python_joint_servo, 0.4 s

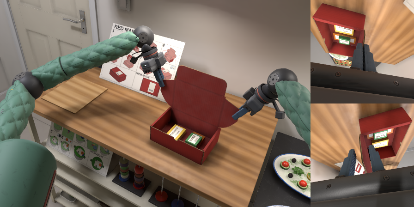R joints 107 48 -93 90 123 -79 -45, 843 -212 177, 1 50 -87, -100 5 2, 29. L joints 92 39 -70 87 111 -88 -40, 856 122 179, -3 -50 -87, 100 -3 -1, 2. Torso joints 463. Base. Camera -3 -335 817, 69 39 -61, 52 -85 4
right.servo_j([1.867, 0.839, -1.619, 1.571, 2.140, -1.371, -0.782])
right.gripper.move(0.029)
left.servo_j([1.603, 0.674, -1.225, 1.519, 1.930, -1.542, -0.692])
left.gripper.move(0.002)
torso.move(0.463)
base.move(0.000, 0.000, 0.000)

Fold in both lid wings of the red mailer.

right.servo_j([1.868, 0.842, -1.620, 1.576, 2.137, -1.367, -0.771])
right.gripper.move(0.000)
left.servo_j([1.603, 0.675, -1.226, 1.522, 1.928, -1.539, -0.682])
left.gripper.move(0.000)
